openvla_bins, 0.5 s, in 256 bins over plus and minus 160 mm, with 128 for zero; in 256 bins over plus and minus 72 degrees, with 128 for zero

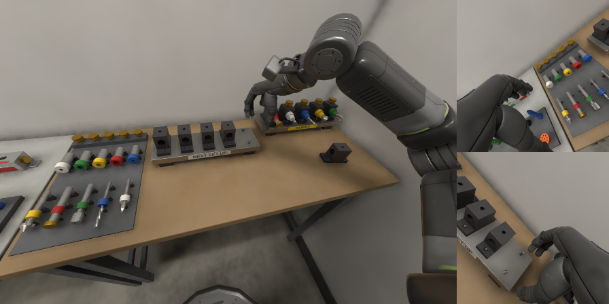R 85 -95 438, -8 69 72, -51 -65 57, 58, tips 15 10 125, 24 83 126, 6 83 125, -10 41 66, -22 40 59. L -388 29 145, -7 69 72, 25 71 -66, 96, tips 15 12 123, 21 -106 124, 4 -106 125, -13 -107 122, -28 -104 102. Base. Head -15 31. Camera 364, 7 -69 -72

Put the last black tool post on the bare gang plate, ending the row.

201 137 127 131 103 102 154 128 128 128 128 128 128 128 128 128 128 128 128 128 128 128 128 128 128 128 128 128 255 128 128 128 128 128 128 128 128 128 128 128 128 128 128 128 128 128 128 128 128
